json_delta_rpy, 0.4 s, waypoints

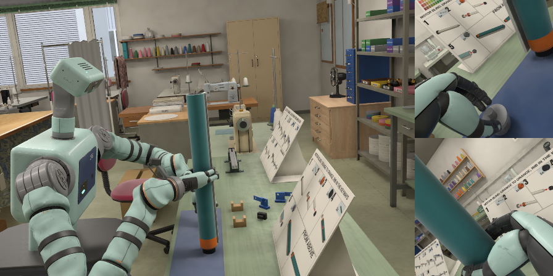R 466 -75 252, 19 98 -3, 98 -19 0, 43, tips 13 10 104, 17 65 105, 4 66 105. L 454 115 44, 5 -27 -96, -91 38 -15, 24, tips 12 -21 105, 18 -58 106, 4 -57 105. Base. Camera 510 -1244 599, -2 98 -21, 100 0 -8

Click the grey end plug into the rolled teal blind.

{"right": {"position": {"x": 0.2, "y": -0.1, "z": -0.3}, "rotation": {"roll": 0.1, "pitch": 0.1, "yaw": 0.0}, "grip": 0.36, "thumb": {"thumb_x": 1.4, "thumb_y": 26.1, "thumb_z": -5.0}, "index": {"index_x": -0.4, "index_y": -16.8, "index_z": -3.1}, "middle": {"middle_x": 0.1, "middle_y": -9.9, "middle_z": -2.6}}, "left": {"position": {"x": 0.9, "y": -1.1, "z": 0.2}, "rotation": {"roll": 0.5, "pitch": -0.5, "yaw": 25.9}, "thumb": {"thumb_x": 0.1, "thumb_y": 0.1, "thumb_z": 0.0}, "index": {"index_x": 0.0, "index_y": 0.2, "index_z": 0.0}, "middle": {"middle_x": 0.0, "middle_y": 0.1, "middle_z": 0.0}}, "base": {"forward": 0.0, "left": -0.2, "turn_left": 0.0}}
